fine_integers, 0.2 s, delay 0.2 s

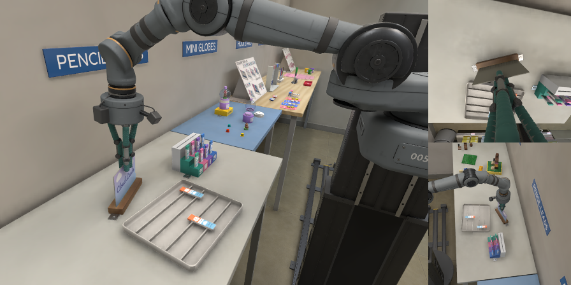R 194 -649 930, 2 -5 -100, -64 -77 3, 6. Base. Camera 639 -190 1293, -83 -36 -43, -43 90 5
19444,-64884,93037,29168,-10492,586,647,0,0,0

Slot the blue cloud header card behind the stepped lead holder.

18786,-64855,95669,29252,-10518,348,0,-5,0,0
